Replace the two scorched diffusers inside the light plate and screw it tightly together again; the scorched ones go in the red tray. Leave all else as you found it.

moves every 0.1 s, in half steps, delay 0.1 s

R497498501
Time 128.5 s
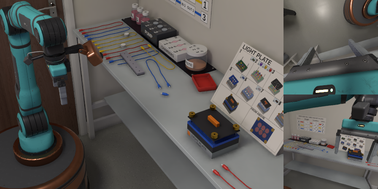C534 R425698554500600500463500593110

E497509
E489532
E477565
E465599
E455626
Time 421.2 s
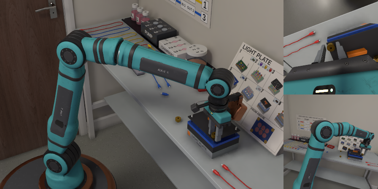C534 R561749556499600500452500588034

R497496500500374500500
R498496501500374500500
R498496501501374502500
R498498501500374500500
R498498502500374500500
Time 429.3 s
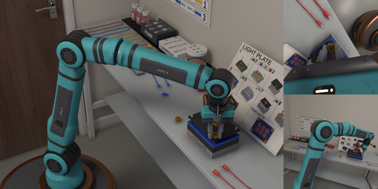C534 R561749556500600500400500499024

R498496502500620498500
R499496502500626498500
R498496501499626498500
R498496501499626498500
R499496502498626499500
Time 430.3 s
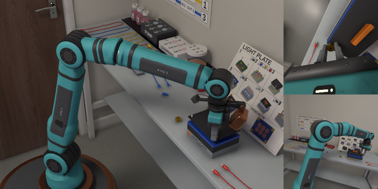C534 R561750556500600500529500596024

R498496501498626501500
R498496501498626501500
R497496500500626500500
R497496501500626500500
R498496501499626502500
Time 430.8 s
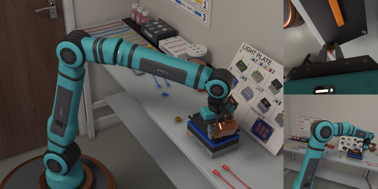C534 R561750556500600500599500516024

R498496502500626502500
R496496503500626500500
R496498501500626500500
R496498500500628500500
R496498501501630501500
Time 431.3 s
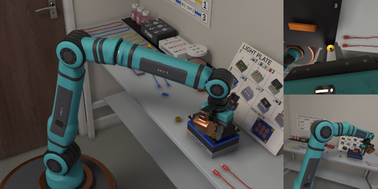C534 R562750556500600500566500425024

R496498502500630500500
R497498503500624500500
R497496504500592500500
R498496502502548500500
hold
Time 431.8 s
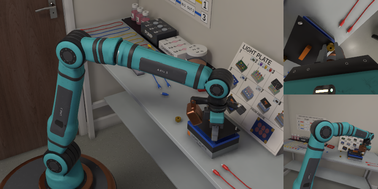C534 R561750556500600500483500401024

hold
hold
R496496503500500500512
hold
hold
hold
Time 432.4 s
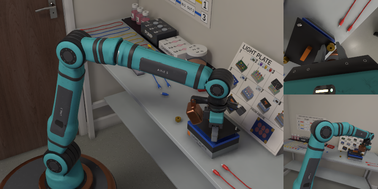C534 R561750556500600500481500402035

R498498500
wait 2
R498470500
R496444503500496500500
R492426510500466500500
R486430521500432500500
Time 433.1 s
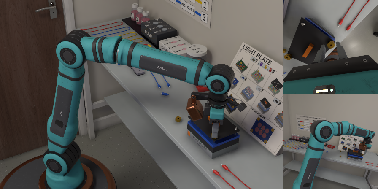C534 R561744556500600500482500402035

R477448541500402500500
R468466560500390500500
R462488573500384500500
R460500575500382500500
R461510574500382500500
